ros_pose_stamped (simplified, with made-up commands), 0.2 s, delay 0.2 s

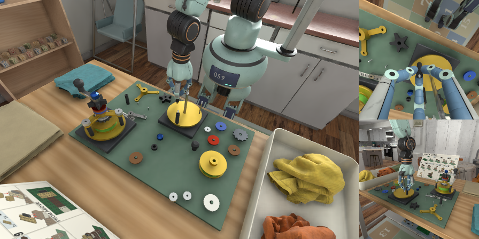R 341 -102 104, -2 -1 -100, 14 99 -1, 8, tips 0 -11 146, 11 6 146, -11 6 146. Base. Camera 821 136 553, -60 -27 -75, -49 87 8
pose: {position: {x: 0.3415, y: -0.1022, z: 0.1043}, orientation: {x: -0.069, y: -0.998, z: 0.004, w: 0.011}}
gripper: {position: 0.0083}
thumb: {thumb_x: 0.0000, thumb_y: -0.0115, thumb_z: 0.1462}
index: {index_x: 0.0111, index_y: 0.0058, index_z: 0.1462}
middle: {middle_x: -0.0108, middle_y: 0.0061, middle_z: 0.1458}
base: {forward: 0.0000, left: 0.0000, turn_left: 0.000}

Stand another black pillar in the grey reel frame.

pose: {position: {x: 0.3415, y: -0.1022, z: 0.0919}, orientation: {x: -0.069, y: -0.998, z: 0.004, w: 0.010}}
gripper: {position: 0.0000}
thumb: {thumb_x: 0.0000, thumb_y: -0.0105, thumb_z: 0.1457}
index: {index_x: 0.0102, index_y: 0.0054, index_z: 0.1456}
middle: {middle_x: -0.0098, middle_y: 0.0056, middle_z: 0.1453}
base: {forward: -0.0002, left: -0.0002, turn_left: 0.000}
